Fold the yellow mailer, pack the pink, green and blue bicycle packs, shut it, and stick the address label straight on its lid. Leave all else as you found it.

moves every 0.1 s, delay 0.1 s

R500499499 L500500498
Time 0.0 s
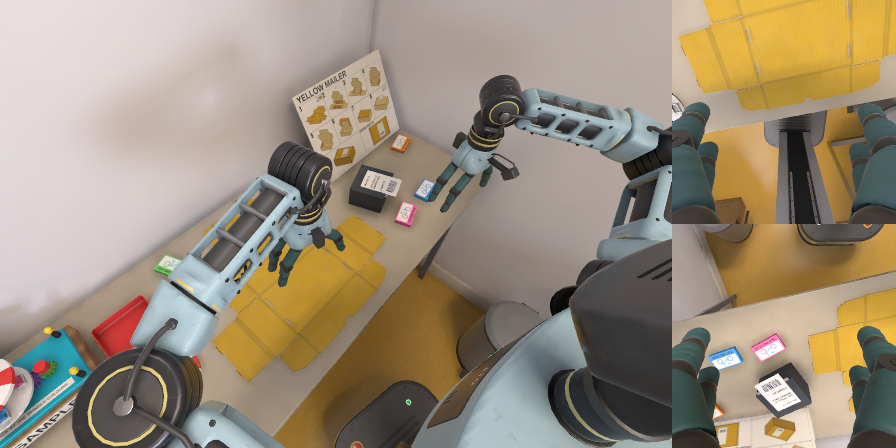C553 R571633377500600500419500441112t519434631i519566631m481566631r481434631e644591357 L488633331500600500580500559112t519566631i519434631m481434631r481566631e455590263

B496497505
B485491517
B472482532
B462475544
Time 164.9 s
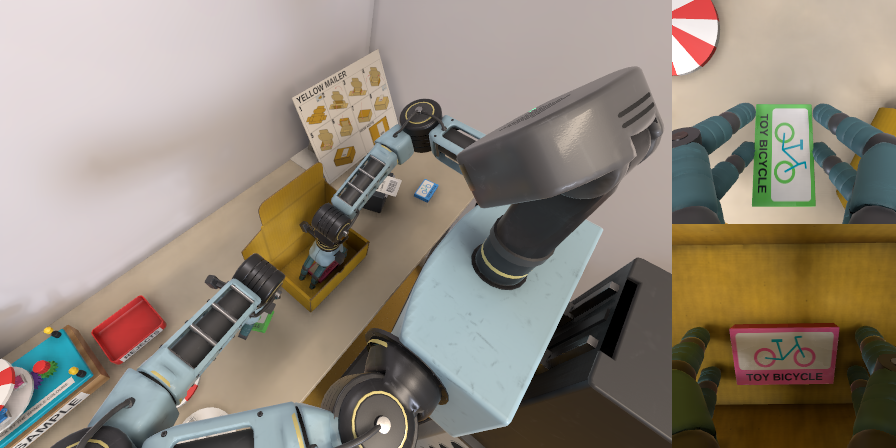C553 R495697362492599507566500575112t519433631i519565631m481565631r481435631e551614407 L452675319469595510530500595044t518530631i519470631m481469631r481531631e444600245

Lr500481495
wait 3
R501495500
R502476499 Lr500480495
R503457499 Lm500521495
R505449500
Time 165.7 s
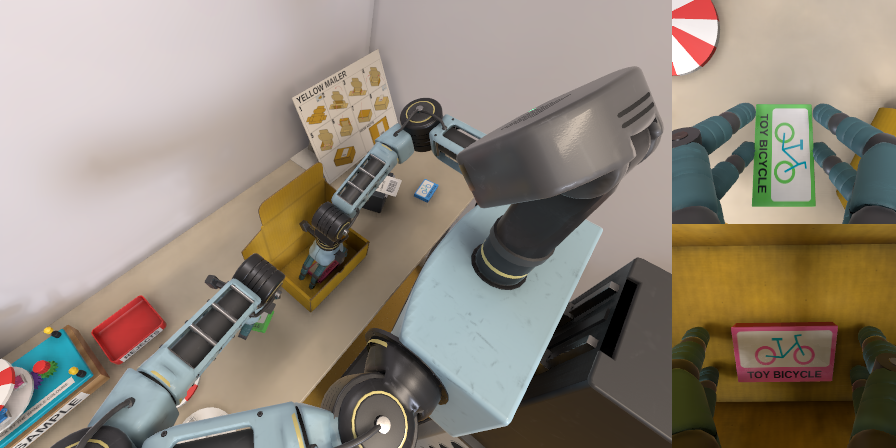C553 R495695362492599507566500575112t519433631i519566631m481566631r481434631e552613407 L452675319469595510530500595044t518530631i519470631m481469631r481531631e444600245

R511453503499500499500 L506499503500501500500
R523462509498500497500 L521498516500504501500e495493527
R536470516496500495500e536483518 L537496531500508501500e493490549
R548480525494500493500e550488521 L548495542500511502500r500479495e494490565
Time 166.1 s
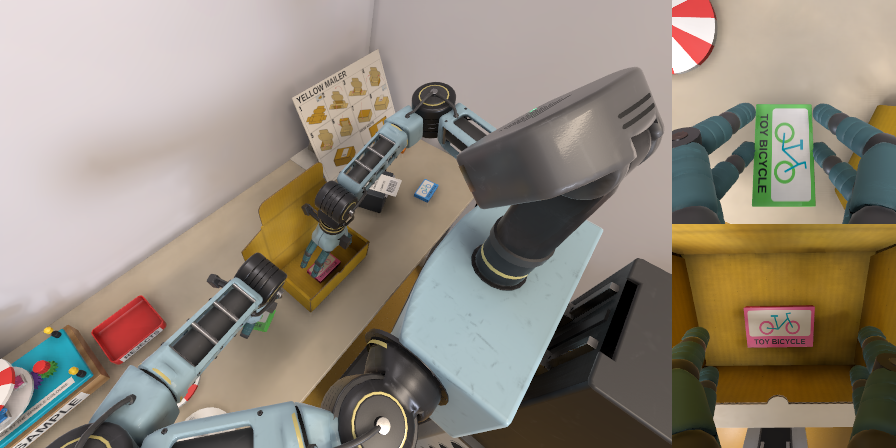C553 R499679363493600506566500575112t519433631i519566631m481566631r481434631e557605410 L454675320469595511531500595044t518530631i519470631m481469631r481531631e444599247

R556487530493500492500 L552496546501512502500e500494571
R558493534493500491500 L550498549502513503500m500522494
R558495536494500492500 L546500551504514504500
R555498541496500493500 L543502553504515506500
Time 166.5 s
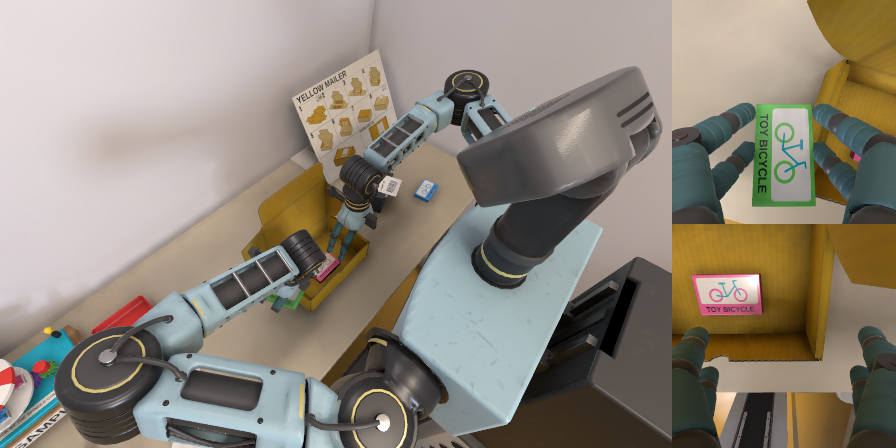C553 R516673372501600499566501575112t519433631i519566631m481566631r481434631e576602417 L471674335468593515544501590044t518530631i519470631m481469631r481531631e443597271

R552499544497500495500 L540506553505515507500
R550500547 L535513551507514509500r500478494
R549500548499500498500 L529520546509512510500
R549500548 L522523536509509510500
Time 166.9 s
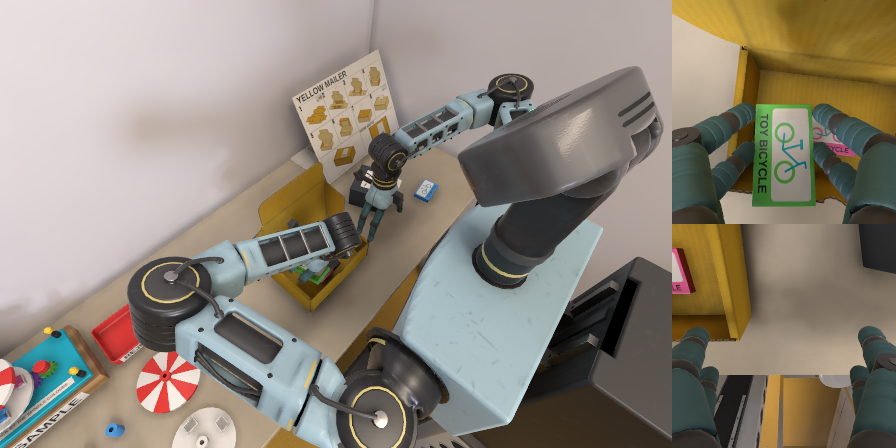C553 R533673385506600494566501575112t519433631i519566631m481566631r481434631e602604417 L484675352464590524557501582044t518530631i519470631m481469631r481531631e451599294

R548500549 L516524525509507509500e521515531
R548500549502499499500 L510526513508504508500m500523494e517514523
R547501550502498500500 L506527505506502507500e513515518
R547502550502496501500 L503525500504501504500r500477494
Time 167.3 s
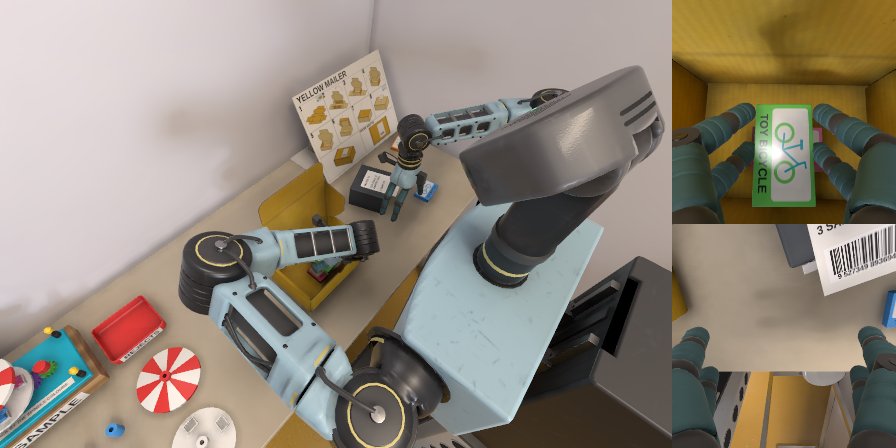C553 R550673402506600493566501575112t519433631i519566631m481566631r481434631e624607409 L492683364458583536565500576044t518530631i519470631m481469631r481531631e459605306

R546504551503495503500 L501519498502501502500
R544505550503493504500 L500511498
R542506547504492504500
R536508541503492503500e516505482
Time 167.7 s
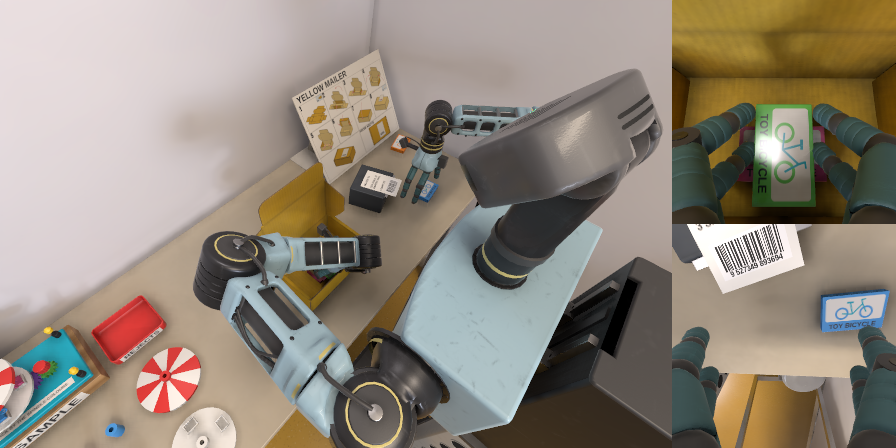C553 R567674421503600495562502579112t519433631i519566631m481566631r481434631e638610398 L493691365454579541566500575044t518530631i519470631m481469631r481531631e461609309

R530512534503494502500
R523523526502496501500
R518530519502497500500 Lm500524493r500476493
R511524510
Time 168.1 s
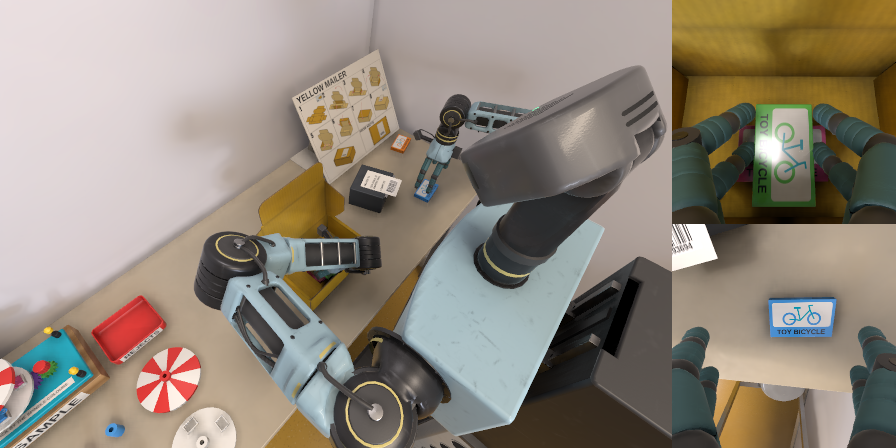C553 R578678434499600498555502583112t519433631i519566631m481566631r481434631e642611393 L493692365454579541566500575044t518530631i519470631m481469631r481531631e461609309

R505512504
hold
hold
hold
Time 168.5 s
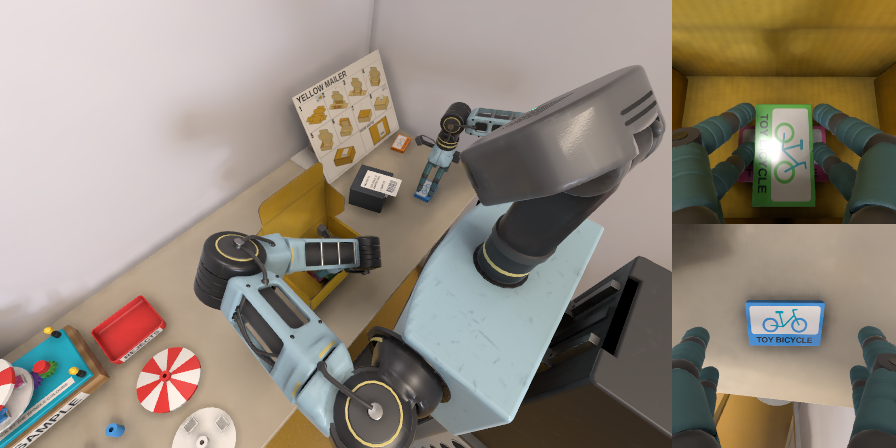C553 R581685437499600499554502584112t519433631i519566631m481566631r481434631e642611393 L493692365454579541566500575044t518530631i519470631m481469631r481531631e461609309

hold
Lm500525493r500475493
R499499498 L499500498
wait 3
R500502499500500501500t499501500i500499500m500499500r500501500 L500499499t500501500i500498500m500524493r500476493
